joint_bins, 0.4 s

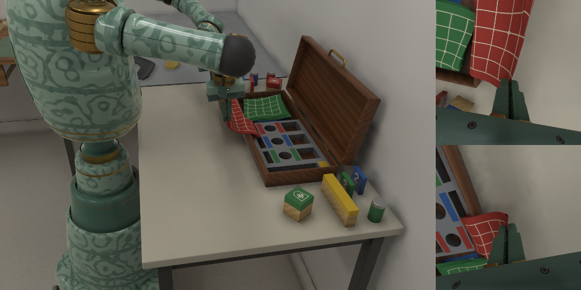R joints 88 29 -110 111 -133 84 -22, 401 -104 909, 8 -1 -100, -99 11 -8, 3. L joints 78 33 -97 108 -142 93 -45, 421 114 909, 9 -1 -100, -99 10 -9, 3. Torso joints 380. Base. Camera 92 -1146 1537, 22 80 -56, 97 -25 1

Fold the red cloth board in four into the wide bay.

111 123 114 147 86 131 165 14 110 135 115 152 93 120 158 13 128 128 128 128
